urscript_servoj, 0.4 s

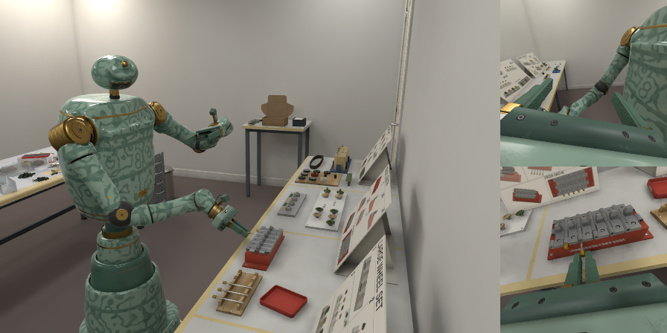R joints 33 1 -47 78 -9 -67 -104, 606 -25 843, 85 0 -52, 0 -100 0, 8. L joints 32 50 -19 125 -69 70 -87, 361 107 1157, -10 -99 -7, -96 11 -25, 110. Torso joints 342. Base. Camera 1032 -1188 1469, -32 90 -28, 94 33 -1
servoj([0.5775, 0.0103, -0.8184, 1.3557, -0.1576, -1.1733, -1.8069]) # right
rq_move(237) # right
servoj([0.5589, 0.8673, -0.3319, 2.1775, -1.2117, 1.2180, -1.5159]) # left
rq_move(0) # left
set_torso([0.342])
set_base([0.000, 0.000, 0.0000])

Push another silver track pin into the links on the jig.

servoj([0.6515, -0.0089, -0.8188, 1.2389, -0.1480, -1.1068, -1.8120]) # right
rq_move(255) # right
